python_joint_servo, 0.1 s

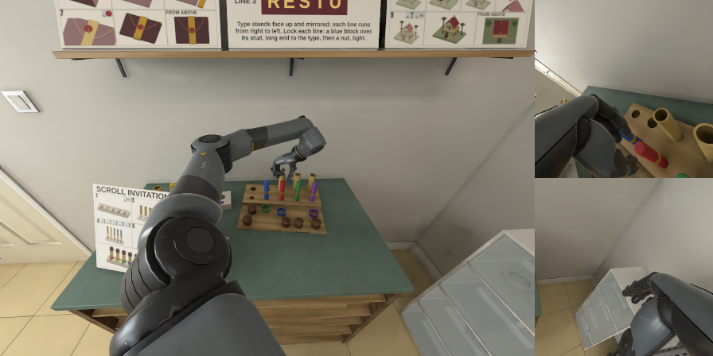R joints 74 83 -41 124 81 -89 59, 543 -205 431, 0 0 -100, 100 0 0, 96, tips 17 -13 122, 29 106 123, 6 107 125, -18 107 121. L joints 55 75 -52 69 -126 106 -67, 548 521 173, -1 1 -100, 39 -92 -1, 29, tips 17 -24 124, 26 -69 125, 6 -70 124, -13 -40 67. Torso joints 667. Base. Head 52 37. Camera 104 68 636, 49 63 -60, 79 -62 0
right.servo_j([1.288, 1.443, -0.714, 2.165, 1.415, -1.545, 1.033])
right.gripper.move(0.096)
right.move_thumb(0.017, -0.013, 0.122)
right.move_index(0.029, 0.106, 0.123)
right.move_middle(0.006, 0.107, 0.125)
right.move_ring(-0.018, 0.107, 0.121)
left.servo_j([0.964, 1.314, -0.912, 1.208, -2.193, 1.851, -1.162])
left.gripper.move(0.029)
left.move_thumb(0.017, -0.024, 0.124)
left.move_index(0.026, -0.069, 0.125)
left.move_middle(0.006, -0.070, 0.124)
left.move_ring(-0.013, -0.040, 0.067)
torso.move(0.667)
base.move(0.000, 0.000, 0.000)
head.move(0.908, 0.647)

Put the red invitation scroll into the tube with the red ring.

right.servo_j([1.288, 1.442, -0.715, 2.164, 1.414, -1.545, 1.032])
left.servo_j([0.949, 1.279, -0.927, 1.150, -2.210, 1.803, -1.170])
left.move_index(0.026, -0.069, 0.124)
left.move_middle(0.006, -0.069, 0.124)
